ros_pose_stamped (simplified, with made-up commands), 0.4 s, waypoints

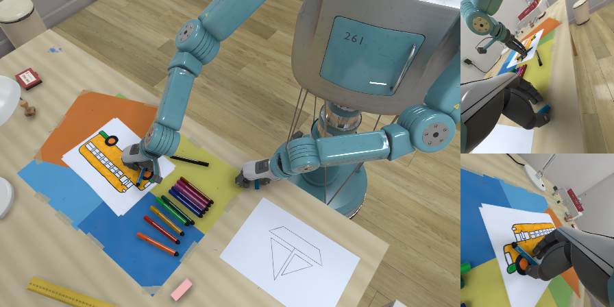R 497 -497 21, -14 -3 -99, 17 -99 1, 28, tips 15 26 125, 20 71 126, 4 67 125. L 411 -172 19, -7 -3 -100, -36 93 0, 31, tips 15 -23 124, 21 -67 125, 4 -71 125. Camera 850 -40 875, -49 -23 -84, -40 92 -2
right_pose: {position: {x: 0.4967, y: -0.4973, z: 0.0210}, orientation: {x: 0.994, y: 0.083, z: -0.073, w: 0.011}}
right_gripper: {position: 0.0277}
right_thumb: {thumb_x: 0.0150, thumb_y: 0.0265, thumb_z: 0.1246}
right_index: {index_x: 0.0205, index_y: 0.0712, index_z: 0.1256}
right_middle: {middle_x: 0.0042, middle_y: 0.0672, middle_z: 0.1253}
left_pose: {position: {x: 0.4110, y: -0.1720, z: 0.0188}, orientation: {x: 0.182, y: -0.983, z: 0.006, w: 0.038}}
left_gripper: {position: 0.0312}
left_thumb: {thumb_x: 0.0151, thumb_y: -0.0229, thumb_z: 0.1242}
left_index: {index_x: 0.0212, index_y: -0.0669, index_z: 0.1252}
left_middle: {middle_x: 0.0044, middle_y: -0.0714, middle_z: 0.1250}

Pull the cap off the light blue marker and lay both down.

right_pose: {position: {x: 0.4917, y: -0.4929, z: 0.0719}, orientation: {x: 0.995, y: 0.081, z: -0.020, w: 0.049}}
right_gripper: {position: 0.0496}
right_thumb: {thumb_x: 0.0150, thumb_y: 0.0145, thumb_z: 0.1246}
right_index: {index_x: 0.0209, index_y: 0.0792, index_z: 0.1255}
right_middle: {middle_x: 0.0042, middle_y: 0.0786, middle_z: 0.1253}
left_pose: {position: {x: 0.4072, y: -0.1670, z: 0.0711}, orientation: {x: 0.180, y: -0.982, z: 0.061, w: 0.007}}
left_gripper: {position: 0.0499}
left_thumb: {thumb_x: 0.0152, thumb_y: -0.0141, thumb_z: 0.1242}
left_index: {index_x: 0.0209, index_y: -0.0792, index_z: 0.1252}
left_middle: {middle_x: 0.0044, middle_y: -0.0803, middle_z: 0.1251}
